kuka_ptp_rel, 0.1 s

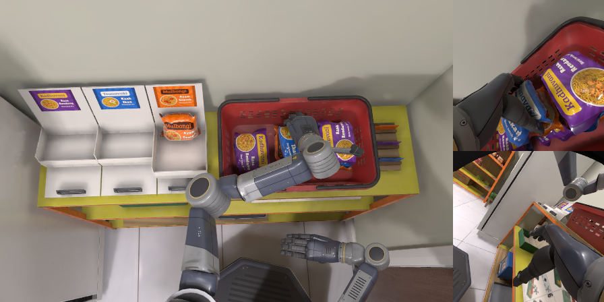R joints 71 -14 -50 100 54 -114 -101, 288 -49 727, -3 50 -87, -6 86 50, 96, tips 15 -12 123, 21 106 124, 4 106 125, -13 107 122, -28 104 102. L joints 3 71 -57 76 24 -105 61, 586 29 935, -2 7 -100, -97 -26 0, 85, tips 16 11 124, 21 -89 126, 4 -90 126, -13 -86 121, -28 -87 109. Torso joints 494. Base. Camera 207 163 2061, 26 5 -96, 21 -98 0

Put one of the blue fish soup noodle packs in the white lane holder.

L: PTP_REL {A1 -0.23, A2 0.84, A3 0.55, A4 -0.18, A5 0.34, A6 -0.68, A7 -0.38}
L: GRIP(74.9)
L: SET_thumb({thumb_x 0.0, thumb_y -5.0, thumb_z 1.0})
L: SET_index({index_x 0.1, index_y 3.8, index_z -0.4})
L: SET_middle({middle_x -0.1, middle_y 2.0, middle_z 0.0})
